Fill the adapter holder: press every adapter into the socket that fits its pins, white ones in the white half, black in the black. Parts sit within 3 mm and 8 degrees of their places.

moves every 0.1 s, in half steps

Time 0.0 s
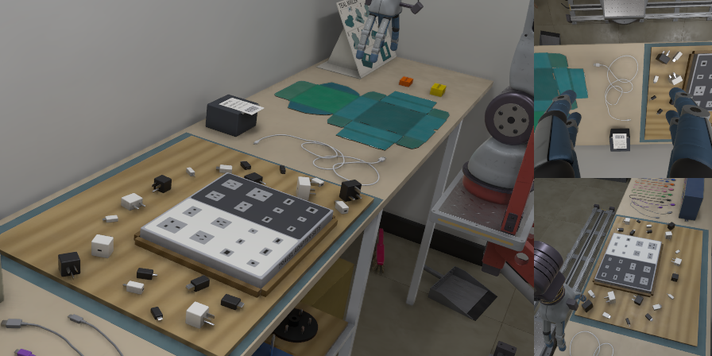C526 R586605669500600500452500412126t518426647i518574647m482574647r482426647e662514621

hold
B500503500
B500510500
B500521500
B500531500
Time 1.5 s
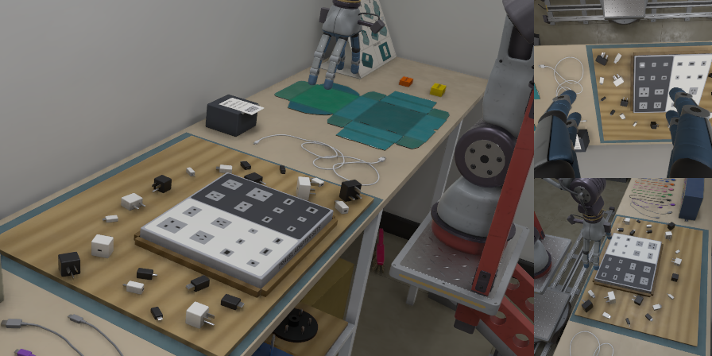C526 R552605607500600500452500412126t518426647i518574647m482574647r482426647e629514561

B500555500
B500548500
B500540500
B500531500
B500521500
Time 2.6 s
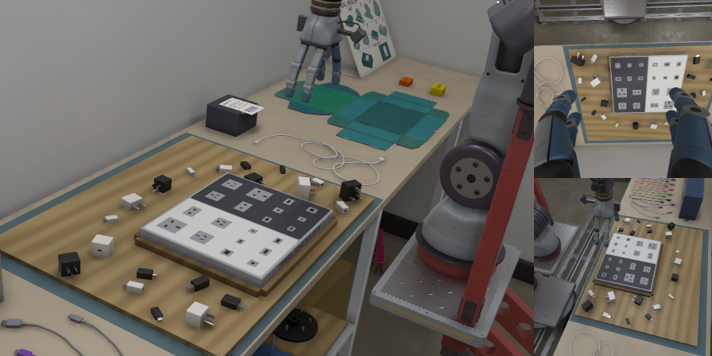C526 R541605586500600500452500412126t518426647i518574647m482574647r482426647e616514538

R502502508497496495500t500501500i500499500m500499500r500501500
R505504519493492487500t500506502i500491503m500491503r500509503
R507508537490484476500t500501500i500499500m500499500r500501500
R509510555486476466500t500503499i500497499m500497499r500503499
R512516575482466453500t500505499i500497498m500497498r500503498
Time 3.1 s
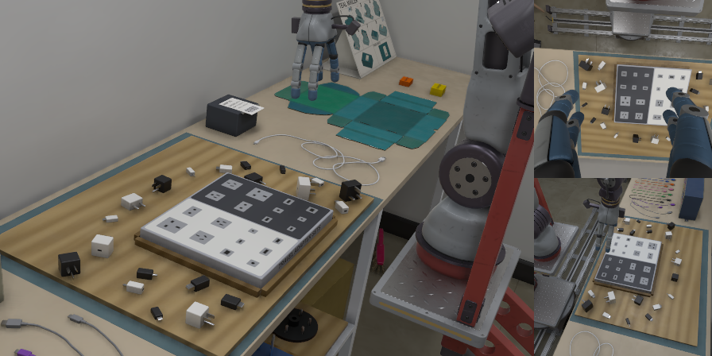C526 R543607593517598493462500407125t518429647i518570648m482570648r482430648e605515546

R515518587482460443500t500509499i500492499m500492499r500508499
R513522585487460439500t500510500i500490500m500490500r500510500
R511520578492462442500t500509500i500489500m500489500r500511500
R509516564496468451500t500507500i500489500m500489500r500511500
R506514548499476463500t500506500i500489500m500489500r500511500
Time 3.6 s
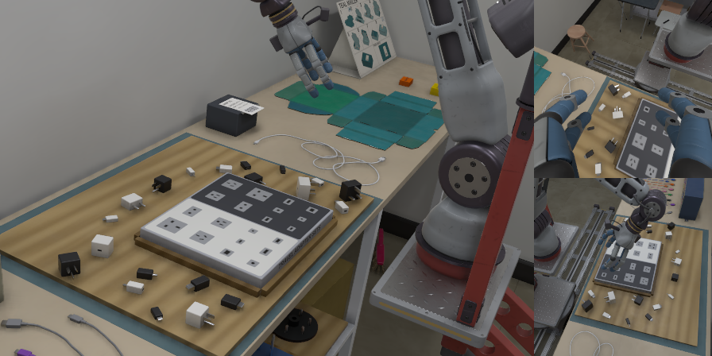C526 R547611615564577497495500400097t518443647i518556647m482556647r482444647e578527565

R505508530500484475500t500505500i500489500m500489500r500511500
R503506520500490484500t500506500i500488500m500488500r500512500
R502502510502494491500t500507500i500488500m500488500r500512500
R501504504t500508500i500490500m500490500r500510500
Rt500509500i500495500m500495500r500505500
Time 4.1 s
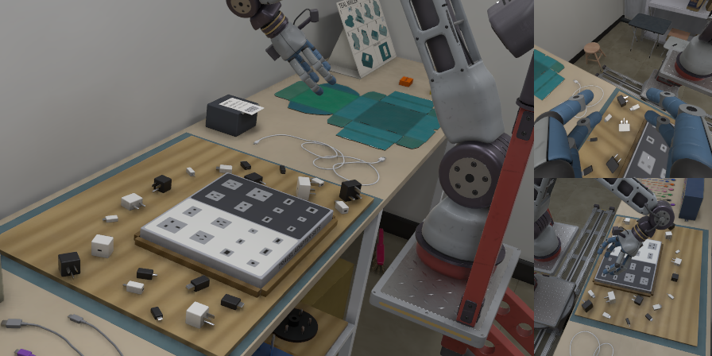C526 R548612620574567503504500400071t518452647i518539647m482539647r482461647e572531569

Rt500509500i500497500m500497500r500503500
Rt500509500
Rt500504500i500489499m500489499r500511499
Rt500501500i500499500m500499500r500501500
R498504500t500501500i500499500m500499500r500501500
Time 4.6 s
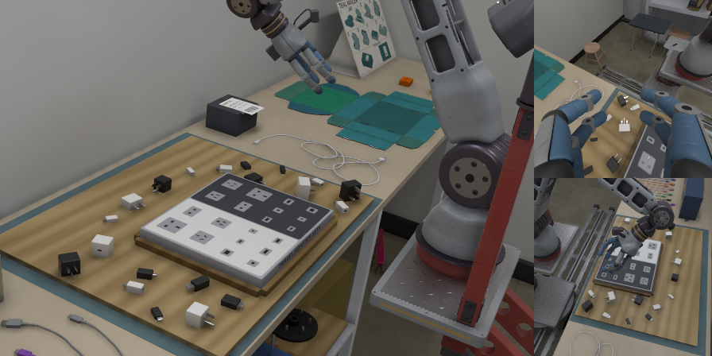C526 R548612620574567503504500400054t518462647i518532646m482532646r482468646e572530568

R497514503i500504500m500504500r500496500e495512503
R497526503t500502500e495522503
R498536500e494530501
R500540500e494532501
R498550500e491536504
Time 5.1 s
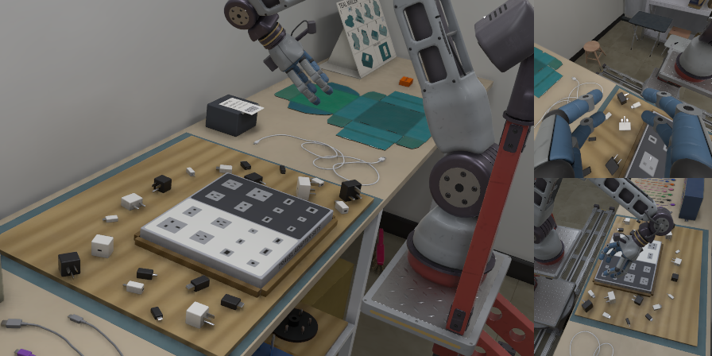C526 R548620620574567503504500400056t518464647i518536646m482536646r482464646e571536569

R500552500e491536504
R500546500e495534503
R500538500e496532501
R500538500e496532501
R502538500e496534501
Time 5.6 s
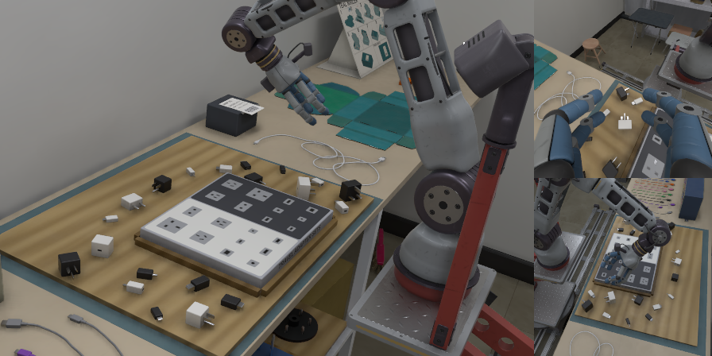C526 R548632620574567503504500400056t518464647i518536646m482536646r482464646e569546570

R502540500e498536500
R500542500e496538501
R500544500e496538501
R502540500e498536500
R502540500e498536500
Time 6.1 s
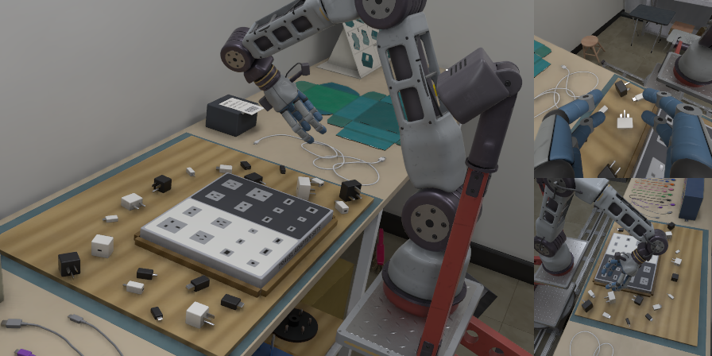C526 R548643620574567503504500400056t518464647i518536646m482536646r482464646e568555570

R500542500e496538501
R500544500e496538501
R502538500e498536500
R502536500e500536500
R500540500e498538500
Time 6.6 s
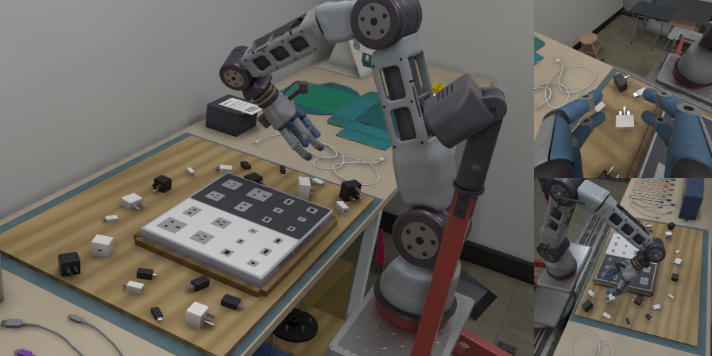C526 R548654620574567503504500400056t518464647i518536646m482536646r482464646e568565570

R500542500e498540500
R501542498e498540500
R501542498e500540500
R500538500e500540500
R500530500e503538497
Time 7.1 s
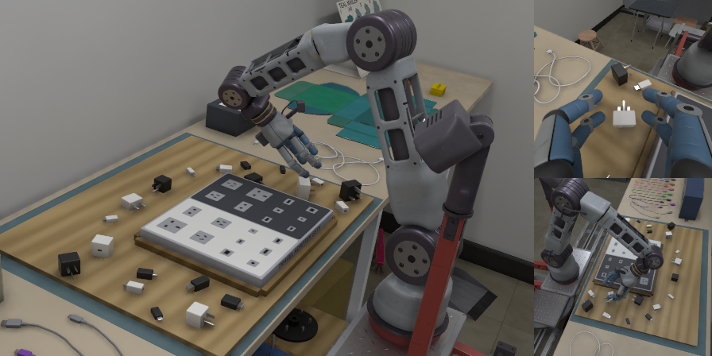C526 R548666620574567503504500400056t518464647i518536646m482536646r482464646e568576570

R502520500e503528497
R500510500e502514500
hold
R500502500
hold
hold
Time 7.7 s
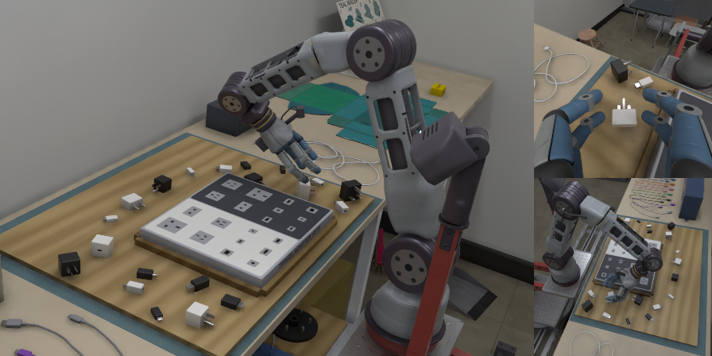C526 R548668620574567503504500400056t518464647i518536646m482536646r482464646e568579570

R500508500
R500516500
R500514500500500498500
R500508500
hold
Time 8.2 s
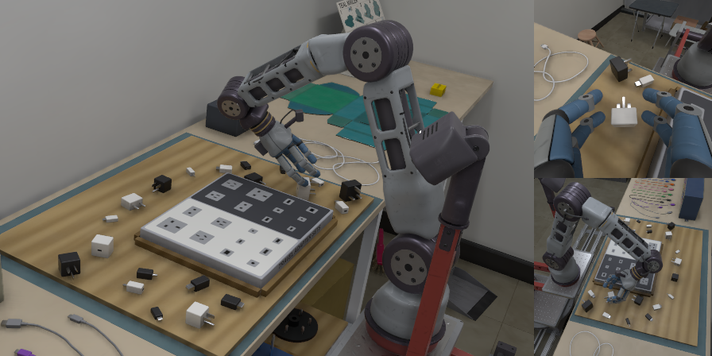C526 R548671620575566503504500400056t518464647i518536646m482536646r482464646e567580571

hold
hold
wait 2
R500516498
R498530499499500502500t500505499i500493499m500493499r500507499
R498538499t500502500i500499500m500499500r500501500
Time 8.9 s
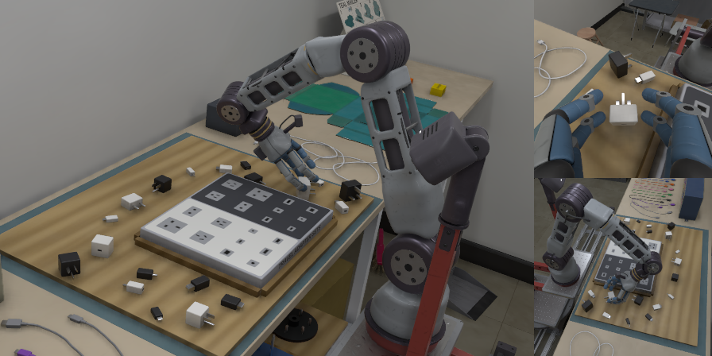C526 R548675620574567503504499400051t518466646i518533646m482533646r482467646e566581571

R500538498t500503500i500496500m500496500r500504500
R498528499t500500501i500501501m500501501r500499501
R498512500
R500504500
hold
hold
